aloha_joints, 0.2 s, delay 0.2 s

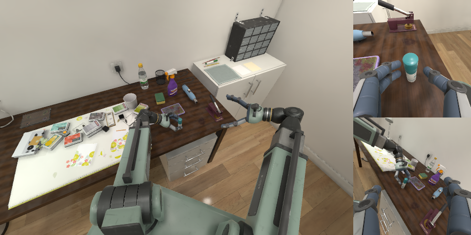R joints 13 93 61 71 -98 -25, 541 -48 280, 9 94 -32, 91 5 41, 126, tips 0 -75 146, 12 74 147, -12 74 147. L joints 25 73 26 57 -71 -12, 553 195 60, 48 -65 -59, -82 -57 -5, 46, tips 0 32 145, 12 -31 147, -12 -31 147. Torso joints 586. Camera 32 26 791, 60 21 -78, 34 -94 0
[0.445, 1.270, 0.026, 0.998, -1.240, -0.204, 0.36, 0.000, 0.032, 0.145, 0.012, -0.031, 0.147, -0.012, -0.031, 0.147, 0.226, 1.620, 0.061, 1.246, -1.710, -0.442, 1.00, 0.000, -0.075, 0.146, 0.012, 0.074, 0.147, -0.012, 0.074, 0.147, 0.586]

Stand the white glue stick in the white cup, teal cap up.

[0.310, 1.437, 0.016, 0.617, -1.231, 0.216, 0.36, 0.000, 0.033, 0.145, 0.012, -0.031, 0.147, -0.012, -0.031, 0.147, 0.226, 1.620, 0.061, 1.246, -1.710, -0.442, 1.00, 0.000, -0.075, 0.146, 0.012, 0.074, 0.147, -0.012, 0.074, 0.147, 0.586]
